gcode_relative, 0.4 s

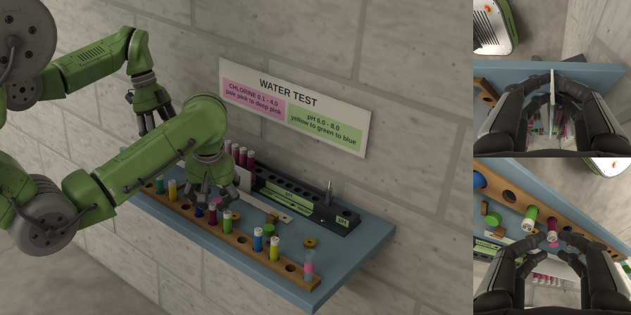R 448 -203 67, 29 21 -93, -58 82 0, 18, tips 19 -16 146, 18 17 146, -18 16 146, -18 -16 147. L 576 87 25, 0 -37 -93, 100 0 0, 0, tips 18 6 146, 18 -8 146, -18 -7 146, -18 6 146. Base. Camera -230 -861 770, 63 56 -54, 66 -75 1

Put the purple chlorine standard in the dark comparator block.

T1 G91 G1 X0.0 Y0.4 Z5.2 A0.0 B0.0 C0.0 S0.0
T1 M100 (thumb) 0.0 3.7 0.0
T1 M100 (index) 0.0 -3.2 0.0
T1 M100 (middle) 0.0 -3.5 0.0
T1 M100 (ring) 0.0 3.5 0.1
